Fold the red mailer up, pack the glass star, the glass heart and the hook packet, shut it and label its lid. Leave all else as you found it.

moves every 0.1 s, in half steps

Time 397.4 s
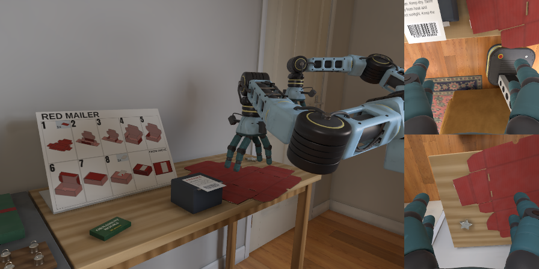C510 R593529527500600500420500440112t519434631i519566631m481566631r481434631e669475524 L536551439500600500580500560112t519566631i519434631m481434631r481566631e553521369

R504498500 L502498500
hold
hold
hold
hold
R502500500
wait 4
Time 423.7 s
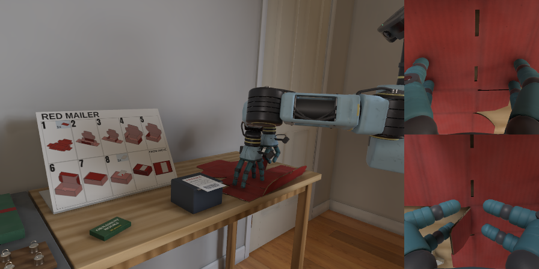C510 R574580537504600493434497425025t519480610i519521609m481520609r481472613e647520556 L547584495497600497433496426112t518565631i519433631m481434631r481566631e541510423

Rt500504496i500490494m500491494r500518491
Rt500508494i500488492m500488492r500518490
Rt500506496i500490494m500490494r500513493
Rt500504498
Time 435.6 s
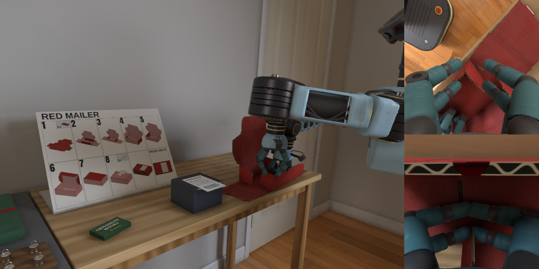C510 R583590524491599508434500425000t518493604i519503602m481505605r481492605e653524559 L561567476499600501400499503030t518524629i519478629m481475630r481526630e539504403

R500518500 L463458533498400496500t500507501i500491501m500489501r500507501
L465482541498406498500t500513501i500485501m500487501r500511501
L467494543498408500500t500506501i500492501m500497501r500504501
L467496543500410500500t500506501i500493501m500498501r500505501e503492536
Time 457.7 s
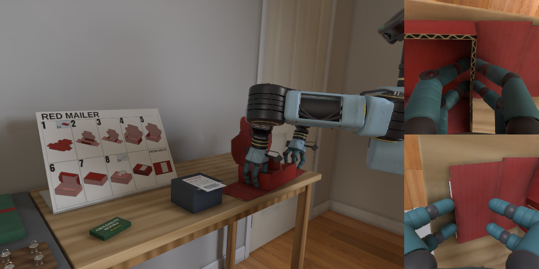C510 R604587547476593473437464431039t519472612i519528612m481527612r481472612e692522564 L550584489493600506433500426000t518507630i519492630m481492631r481507631e539509413

R491502493
hold
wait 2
R493500493
R493498493
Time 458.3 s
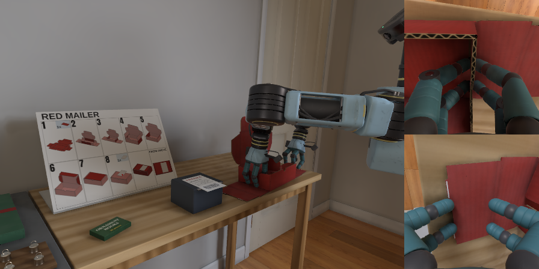C510 R604587547476593473437464431040t519472612i519528612m481527612r481472612e692522564 L550584489494600505433499426000t518507630i519493630m481492631r481507631e539509413

R493494491
R493490491
R491484491r500501499
R491478491i500499500m500499500
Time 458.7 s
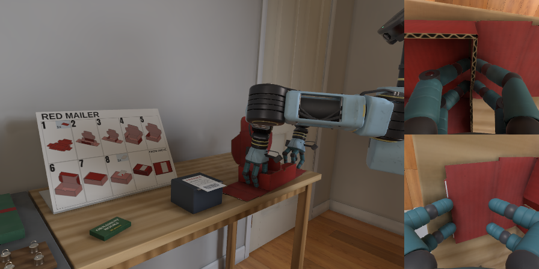C510 R604586547476593473437464431041t519471613i519528612m481527612r481471613e692522564 L550584489494600505433499426000t518508630i519493630m481492631r481507631e539509413

R489472489t500503499i500496499m500496499r500505499
R489470487t500505498i500493497m500493497r500508497
R485468483t500506498i500493497r500509497
R482466479t500506497m500496498r500509496
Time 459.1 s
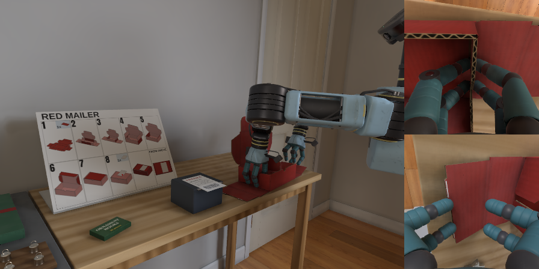C510 R603581546476593474437465431035t519471613i519522610m481522610r481471613e691521564 L550584489493600505433499426000t518508630i519493630m481492631r481507631e539509413

R478468476i500499500m500500501r500507497
R476470474t500504499i500502501m500502502r500505498
R478478474t500502500i500504502m500503502r500503500
R480484478t500501500i500504501m500503501r500502500
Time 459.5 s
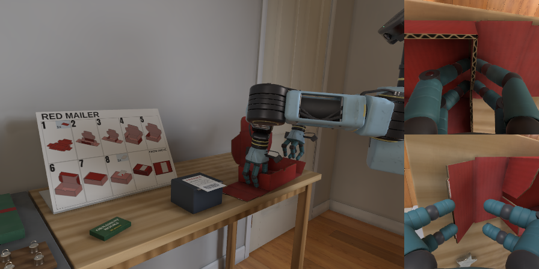C510 R601575544476594474437465431033t519474611i519522610m481523611r481473611e689520565 L550584488493600505433499426000t518508630i519493630m481492631r481507631e539509413

R489484487t500500501i500504501m500503501r500501501
R502486500m500503501
R520500520493500507500t500498502i500504502m500504502r500499502
R535516537489500511500t500495504i500506504m500507504r500495504
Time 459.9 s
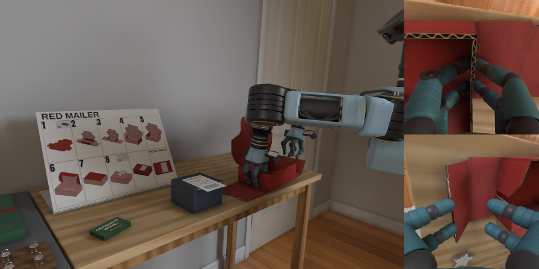C510 R600573543476593473437464431037t519473612i519526612m481526612r481473612e690520565 L550584488494600505433500426000t518507630i519492630m481492631r481507631e539509413

R533522535489500511500t500493505i500508505m500508505r500493505
Rm500507504
Ri500505503
hold
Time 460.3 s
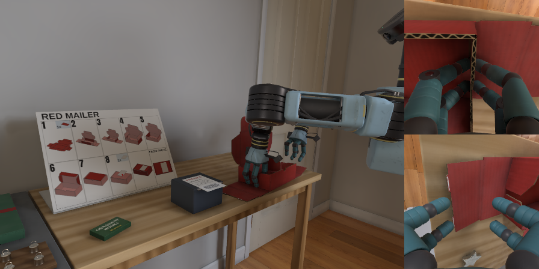C510 R604576548471590468439457433051t519466617i519533616m481533616r481467617e696520563 L550584488494600505433500426000t518507630i519492630m481492631r481507631e539509413

Ri500501501m500501501
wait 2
R498500500494500504500t500495506i500506508m500506508r500493508
R498502500491500509500t500486514i500514514m500514514r500486514
R498510500487500511500
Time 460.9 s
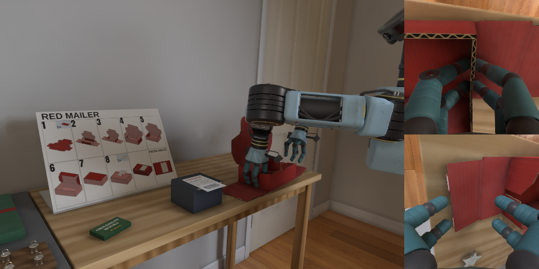C510 R604576548470589466440455434063t519460623i519539624m481539624r481460623e697520563 L550584488494600505433500426000t518507630i519492630m481492631r481507631e539509413

R498518498489500511500
R493516493491500509500
R487510487
R485500483494500506500
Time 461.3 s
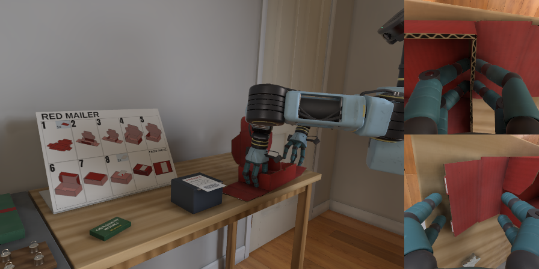C510 R604578547465586461443448437080t519452631i519548631m481548631r481452631e698521563 L550584488494600505433500426000t518507630i519493630m481492631r481507631e539509413

R480496480493500507500
R476492474
R471488468
R472470470e474494506
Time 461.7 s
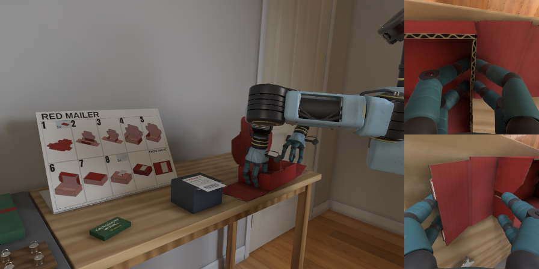C510 R600577543463583458444444438080t519452631i519548631m481548631r481452631e696522563 L550584488494600505433500426000t518507630i519493630m481492631r481507631e539509413

R476452474e478488506
R478436474e480484506
R478432474e478482506
R480444478496498502500
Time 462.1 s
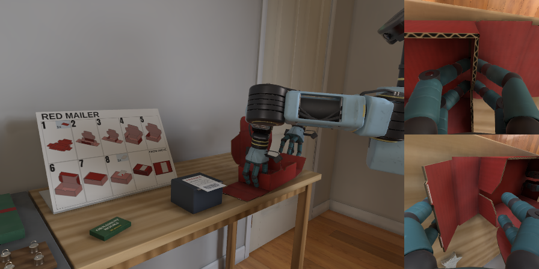C510 R596569539463583459444444439081t519452631i519548631m481548631r481452631e693520564 L550584489494600505433500426000t518507630i519493630m481492631r481507631e539509413

R487468487494500504500
R500508500493500507500
R509542509491500509500
R506564506491500509500r500502501
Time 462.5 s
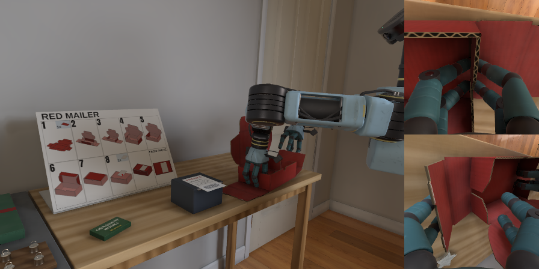C510 R595567538460580456446440440081t519451631i519548631m481548631r481451631e693520564 L550584488494600505433500426000t518507630i519493630m481492631r481507631e539509413

R498568496491500509500t500502500
R493548491
R493526493
Rt500500501
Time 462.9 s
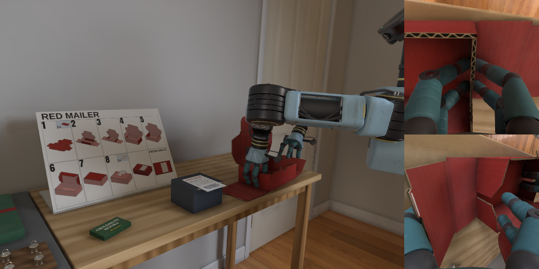C510 R595576538457577452449436443080t519452631i519548631m481548631r481452631e694523563 L550584488494600505433500426000t518507630i519493630m481492631r481507631e539509413

Rt500499500
hold
hold
R496484494502500498500
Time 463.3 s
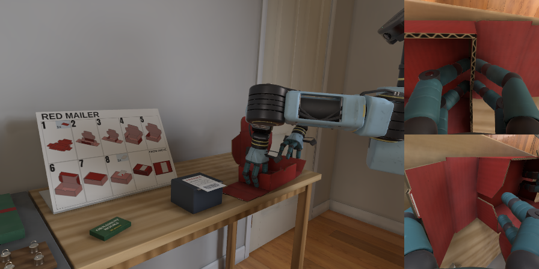C510 R595576538457577453448436443081t519451631i519548631m481548631r481452631e694523563 L550584488494600505433500426000t518507630i519493630m481492631r481507631e539509413

R489466489506500494500
R478448476513500489500t500501500r500502500
R465438461520498480500
R450440446530498474500
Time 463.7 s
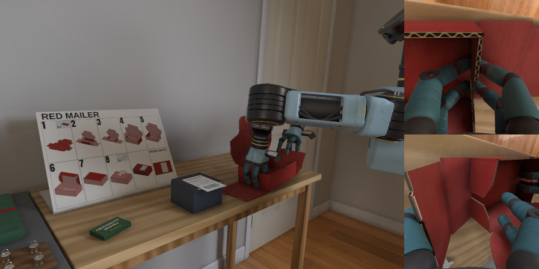C510 R592568534463583458444444438082t519451631i519548631m481548631r481451631e690521564 L550584489494600505433500426000t518508630i519493629m481492631r481507631e539509413

R438450433535500467500e364460505
R432468427541500465500r500503500
R432484425545500462500r500503500
R441502435543500464500r500503500
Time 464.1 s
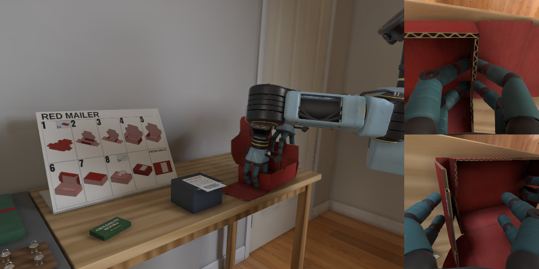C510 R583563525479595475437468430081t519451631i519548631m481548631r481451631e666515564 L550584488494600505433500426000t518507630i519493630m481492631r481507631e539509413

R449514444538500469500t500502501r500503500
R465524461528502478500
R476526474519500484500r500503500 L502518498
R487526485t500503500 L502510498
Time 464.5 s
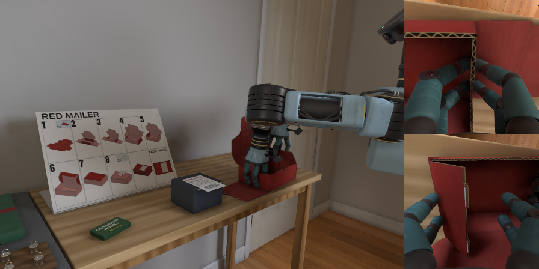C510 R577566518495600494433492426084t519448631i519548631m481548631r481448630e648512557 L550584488494600505433499426000t518507630i519493630m481492631r481507631e539509413

R493524491i500495500m500495500r500509501 L502502498
R496522494t500508501i500490501m500490501r500513502 L502500498
R498518496498500502500t500508501i500490500m500490500r500514501
R500514498t500510501i500491500m500491500r500514501
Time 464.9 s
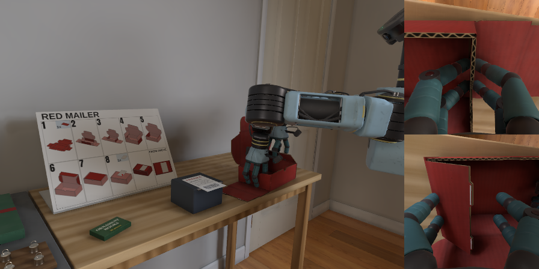C510 R576567517497600497433496426074t519450631i519540632m481540632r481450630e645512556 L550584488494600505433500426000t518507631i519492630m481492631r481507631e539509413

Rt500508501i500495500m500495500r500513501
Rm500498500
Rt500505501i500502500m500502500r500509501
Rt500504501i500504500m500504500r500507501
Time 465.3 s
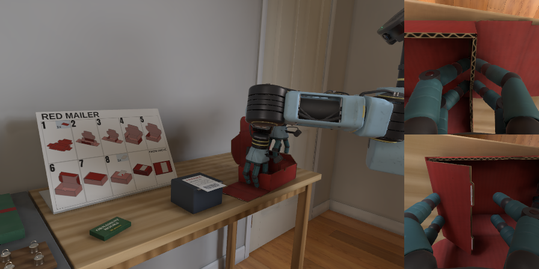C510 R577567518497600497433496426070t519451631i519537632m481538632r481451630e645512555 L550584488494600506433500426000t518507631i519492630m481492631r481507631e539509413

R500504498t500502501i500506500m500506500r500505501
R504486502493500507500i500505500m500505500r500505501
R524470524485500513500t500507501i500497500m500497500r500512501
R553460558472500526500t500507500
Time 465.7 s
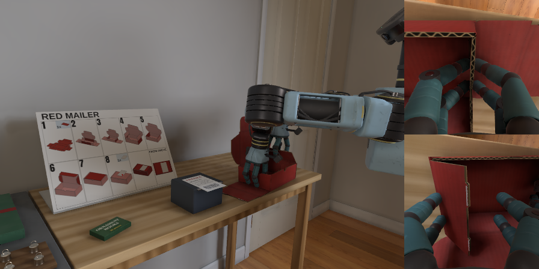C510 R578565519494600493433491426070t519454632i519541632m481541632r481456631e647512557 L550584488494600506433500426000t518507631i519492630m481492631r481507631e539509413

R585466587459500535500t500506500i500494500m500494500r500511500e688520563
R611482607451500544500t500505499i500495498m500495499r500508499e729530548
R619488605449500544500t500505500i500495497m500495498r500507498e734526519
R498500496502500498500t500505500i500495497m500494497r500506498e490500499 L502498500
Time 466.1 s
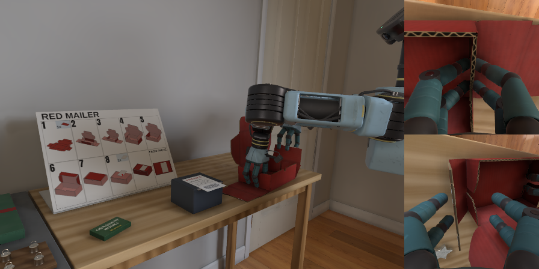C510 R594561535472591468439458433057t519461631i519534630m481534630r481466630e680515565 L551583488494600506433500426000t518507631i519492630m481492631r481507631e539509413

R459500459t500504500i500495497m500494497r500506498
Rt500504499i500495497m500495497r500505497
Rt500504500i500495498m500495498r500506498
Rt500503500i500496498m500497498r500504498
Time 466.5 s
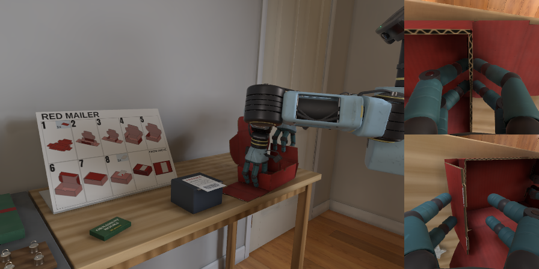C510 R586562528482596479436472429047t519466631i519528627m481528627r481471628e669514564 L550583488494600506433500426000t518507631i519492630m481492631r481507631e539508413

R506498502500500502500t500497500i500504499m500504499r500497499
R502500500t500497499i500504499m500504499r500497499
Rt500499499i500502499m500502499r500498499
R508500505496500504500t500502499i500498499m500499499r500502499
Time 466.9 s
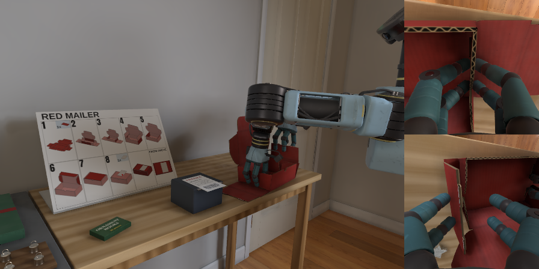C510 R586562528481596479436472429051t519464630i519531626m481531626r481468627e669514564 L550583488494600506433500426000t518507631i519492630m481492631r481507631e539508413

R543500535483500517500t500503499m500497498r500504498 L502504500
R579496564470500530500i500497498 L504504500
R603488578465500535500t500502499i500497498m500496498r500504498 L506504502500500502500
R600482570466500531500t500503498i500496497m500496498r500504498
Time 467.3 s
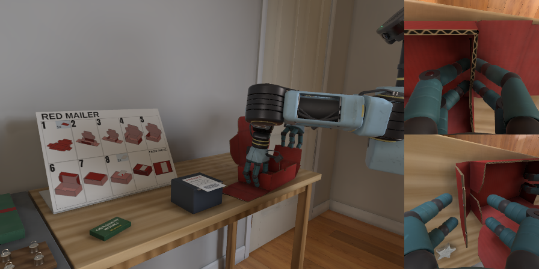C510 R595561536470589467440455433045t519467629i519528624m481528625r481472625e688517565 L551583489493600506433500426000t518507631i519492630m481492631r481507631e539508413

R568482545478500520500t500493495i500507493m500506493r500494493
R534490521489500511500t500504484i500507493r500499487 L500502496
Rt500505485i500506494m500507494r500493494
Rt500504491i500499494m500500494r500500494
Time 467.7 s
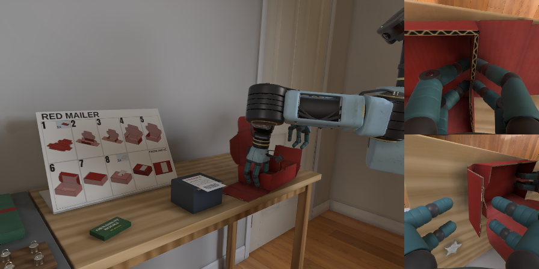C510 R604559541461583459445444438045t519471615i519532617m481533618r481470616e701516562 L551583489493600506433500426000t518507631i519492630m481492631r481507631e539508413

Rt500502495i500496494m500496494r500502496
Rt500500499i500499499m500498498r500501499
Rt500508496i500490497m500491497r500510496
Rt500501499i500498499m500499499r500501499
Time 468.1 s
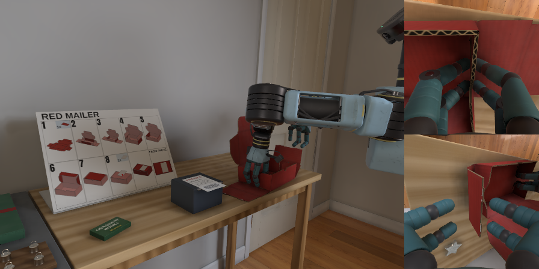C510 R604559541462583459445444438040t519473612i519529614m481529614r481472614e701516562 L551583489493600506433499426000t518507631i519492630m481492631r481507631e539508413

R502498496t500505498i500491496m500492496r500508496
Rt500497501i500503499m500502499r500497500 Lt500495498m500505498r500495498
Ri500503500r500497500
R502500498
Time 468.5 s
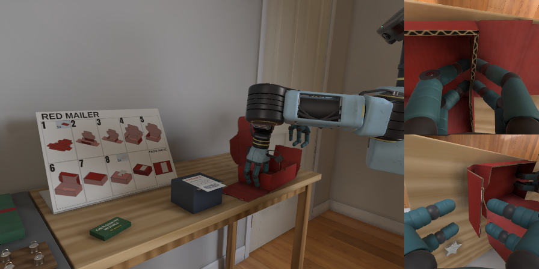C510 R604559541462583459445444438037t519473612i519526612m481527612r481474612e701516562 L551583489493600506433499426000t518507631i519492630m481492631r481507631e539508413

Rm500502500
hold
hold
R507512509496500502500
R514530525490498505500
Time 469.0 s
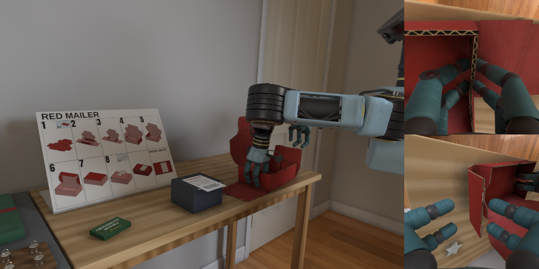C510 R604559541461582458445443438039t519472612i519528612m481528612r481472612e702516562 L551583489493600506433499426000t518507631i519492630m481492631r481507631e539508413

R516556529485498509500
R509578517485498511500
R491578493487498513500
R469562466489500515500
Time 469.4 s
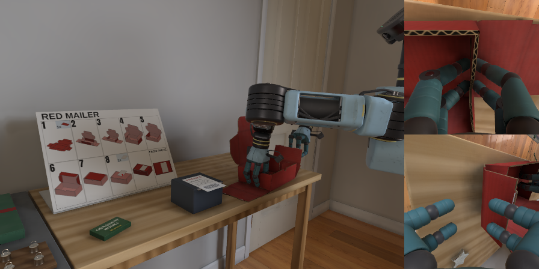C510 R605571544457575450450434443039t519472612i519528612m481528612r481472612e704519561 L551583489493600506433499426000t518507631i519492630m481492631r481507631e539508413

R449534444493500515500
R438508429495502512500e457514511
R431496419499500510500
R429492417
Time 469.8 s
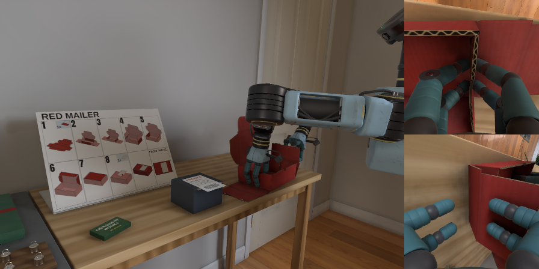C510 R595573533452571448455430445039t519472612i519528612m481528612r481472612e698522563 L551583489493600506433499426000t518507631i519492630m481492631r481507631e539509413

R431494419504500502500
R438498429510502497500
R455506443521502486500
R473512466532502475500t500500499i500500499m500499499r500501499
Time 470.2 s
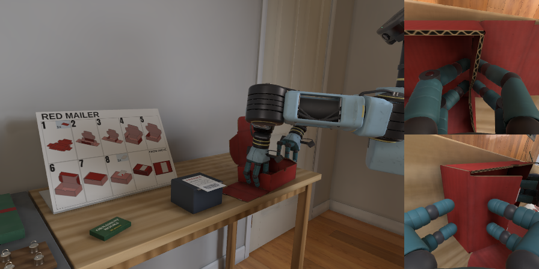C510 R586574523455576453452435441038t519472612i519526611m481528612r481472612e686524564 L551583489493600506433499426000t518507631i519492630m481492631r481508631e539509413

R491524483545502462500t500501499i500498499m500498499r500502499e408472503
R498532496556504451500t500504498i500494497m500493497r500507497
R502538502561506455500t500504498i500494498
R502540506560508467500t500503499i500496499m500496498r500504498
